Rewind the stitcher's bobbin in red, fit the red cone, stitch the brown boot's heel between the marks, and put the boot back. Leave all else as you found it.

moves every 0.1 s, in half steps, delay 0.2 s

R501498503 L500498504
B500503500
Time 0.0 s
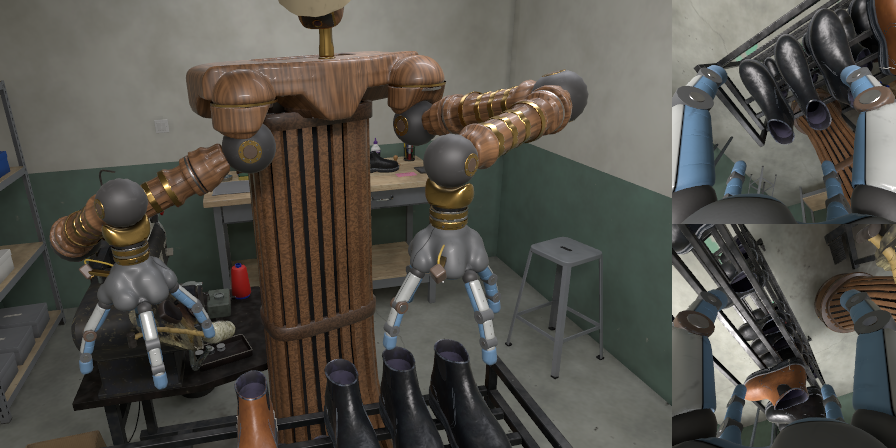C521 R408639453500600500589500545195t500390679i609500679m500609679r391500679e346611526 L541624442500600500411500455195t500610679i610500679m500390679r390500679e611542519

B501510500
B501520500
R508494508 B501531500
B502541500
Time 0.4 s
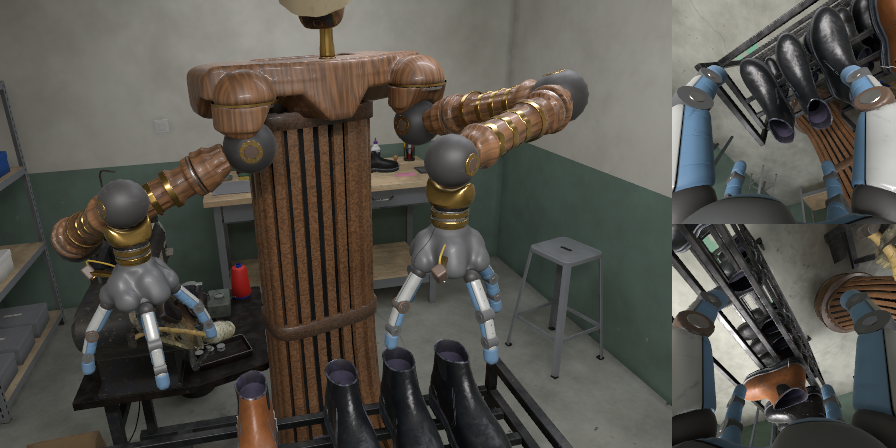C521 R409639454501600500589499545195t500390679i609500679m500609679r391500679e347611527 L543624442500600501411501455195t500610679i610500679m500390679r390500679e613542520

B503549500
B503555500
B503560500
B503564500
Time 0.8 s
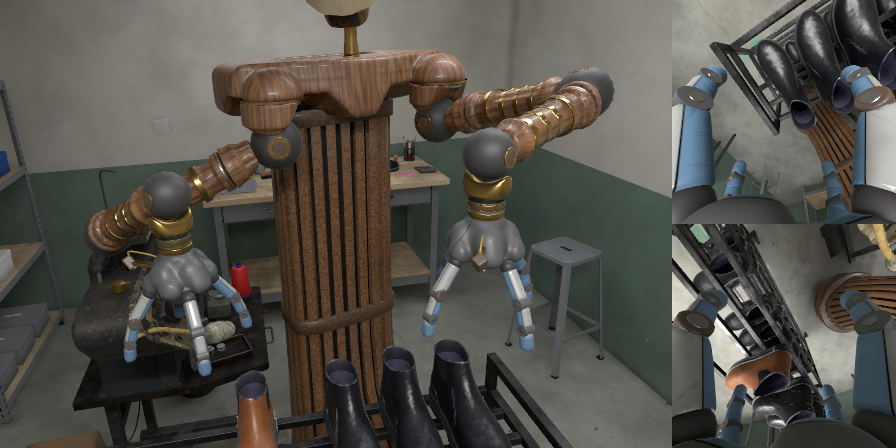C521 R428639462500600500589500545195t500390679i609500679m500609679r391500679e363611533 L561623451500600500411500455195t500610679i610500679m500390679r390500679e629541527

B503566500
B503567500
B504566500
L503498503 B504564500
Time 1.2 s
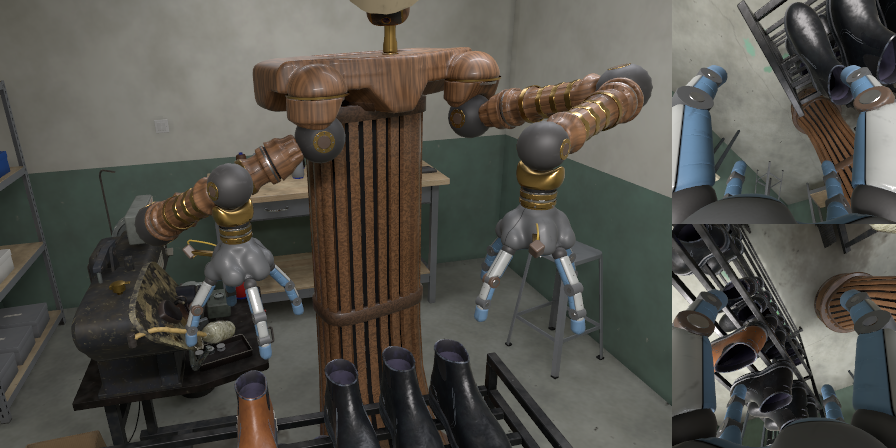C521 R453639474500600500589500545195t500390679i609500679m500609679r391500679e388611545 L587624462500600500411500455195t500610679i610500679m500390679r390500679e653542538

B503560500
B502555500
B502548500
B502539500
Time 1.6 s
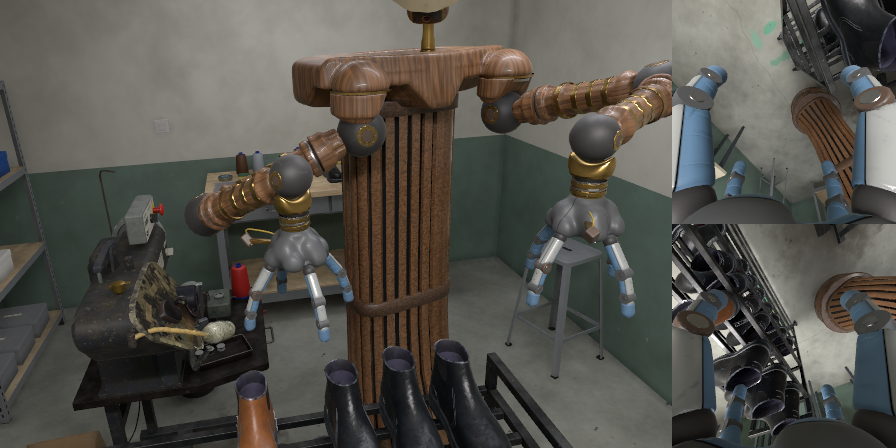C521 R479639485500600500589500545195t500390679i609500679m500609679r391500679e414611556 L613624473500600500411500455195t500610679i610500679m500390679r390500679e679542549

B502530500
B501521500
B501511500
hold
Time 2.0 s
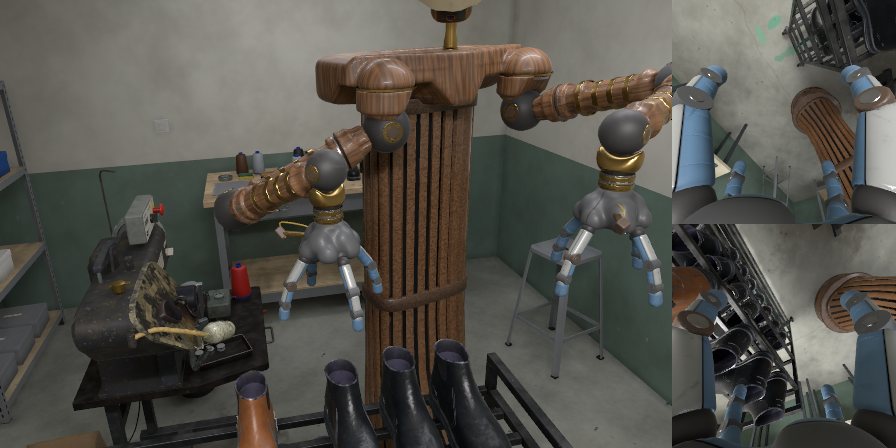C521 R493639492500600500589500545195t500390679i609500679m500609679r391500679e430611564 L627623480500600500411500455195t500610679i610500679m500390679r390500679e695542556

hold
hold
hold
hold
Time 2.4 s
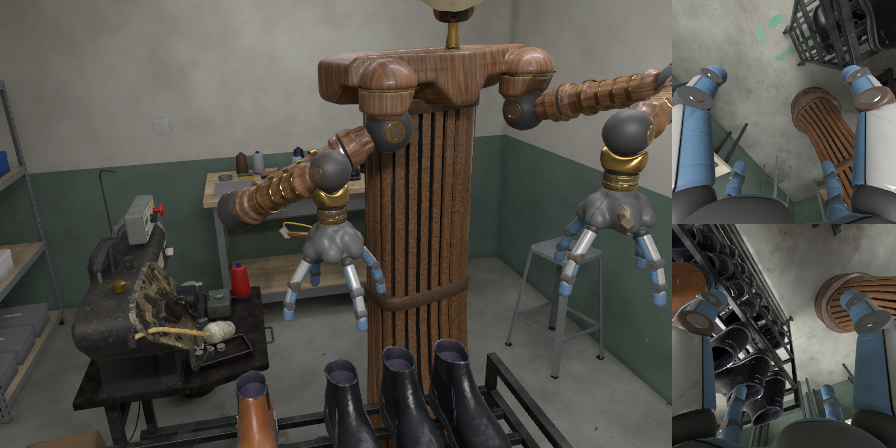C521 R494639492500600500589500545195t500390679i609500679m500609679r391500679e432611565 L628624480500600500411500455195t500610679i610500679m500390679r390500679e698542558

hold
hold
hold
hold
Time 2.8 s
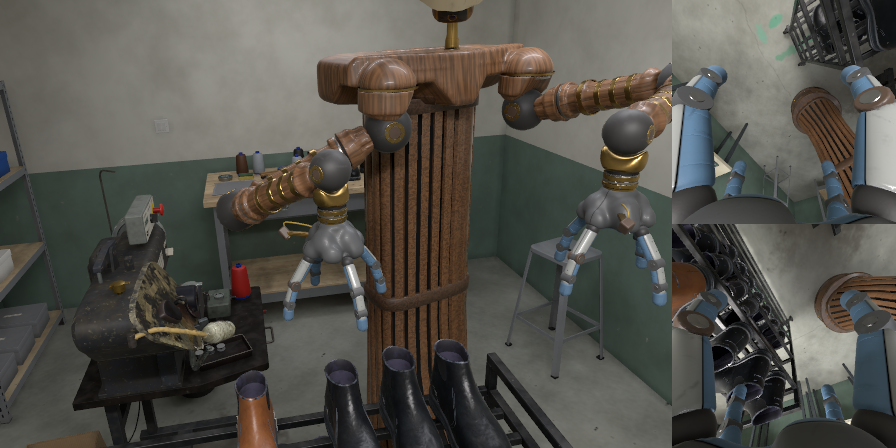C521 R495639492500600500589500545195t500390679i609500679m500609679r391500679e432611565 L628624480500600500411500455195t500610679i610500679m500390679r390500679e698542558

R503498503501500498500 L502494505499498502500
R529492514504500491500 L527476518498490510500
R555484525508502482500 L554456531498480521500
R569480531509502478500 L569446538497474527500
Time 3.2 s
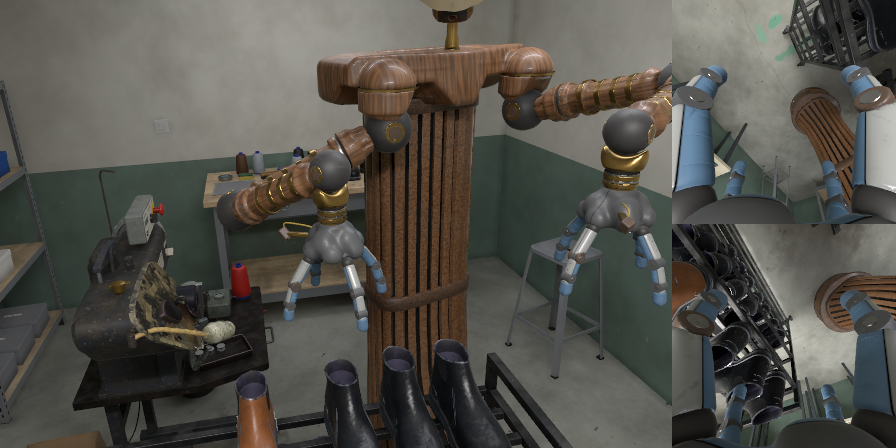C521 R495639492502600501589498545195t500390679i609500679m500609679r391500679e433611565 L628623480499600500411499453195t500610679i610500679m500390679r390500679e698542558

R569480531509502478500 L569446538497474529500
R563482531511502479500 L563446535498476530500
R560484527512502477500e520528483 L560446534499476528500
R561486526510502476500e524532484 L558448533499474528500
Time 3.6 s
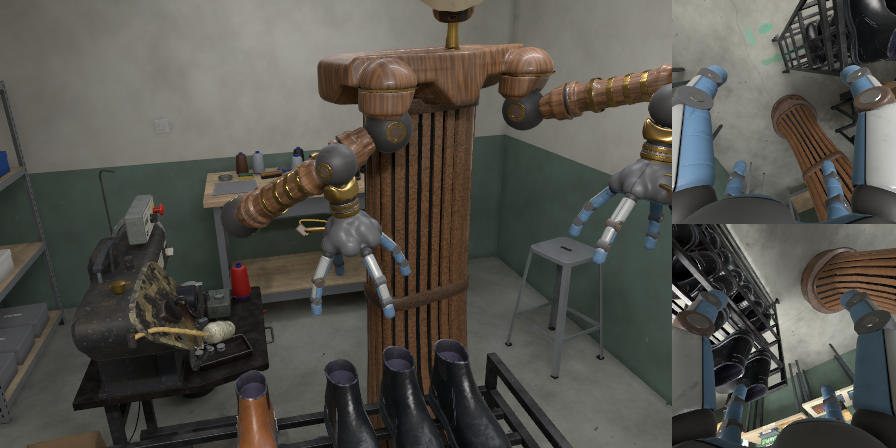C521 R510635498517598507588481543195t500390679i609500679m500609679r391500679e435614562 L642612487480598496424481438195t500610679i610500679m500390679r390500679e716540573

R562484528510504476500e523530486 L557448535497474527500
R563484531512504477500e521528485 L561448536497476527500
R566484530510502476500e523530486 L564448538499476528500
R566484530510502476500e526532489 L563448535499474528500
